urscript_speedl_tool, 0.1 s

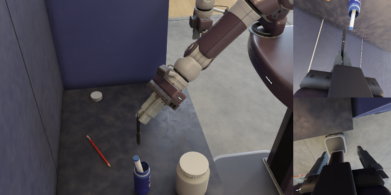R 208 697 1102, 0 100 0, -15 0 99, 94. L -10 641 639, -67 62 -41, 53 0 -85, 8. Camera 944, 0 66 75, 100 0 0

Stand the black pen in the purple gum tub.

speedl(in_tool([0.000, 0.000, 0.000, 0.00, 0.00, 0.00]), a=5) # right
rq_move(0) # right
speedl(in_tool([0.052, 0.041, 0.064, 0.00, 0.00, 0.00]), a=5) # left
rq_move(255) # left
